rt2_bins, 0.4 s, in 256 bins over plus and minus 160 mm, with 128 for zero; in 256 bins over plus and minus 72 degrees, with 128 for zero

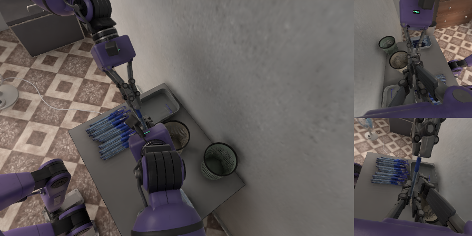R 483 -65 785, 22 64 -73, 97 -17 14, 9. L 490 5 845, -3 -75 -67, -100 0 5, 2. Camera 372 -296 1347, 33 34 -88, 82 -57 8

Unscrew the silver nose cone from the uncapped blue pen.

0 128 128 128 128 128 128 255 135 131 125 150 187 193 255
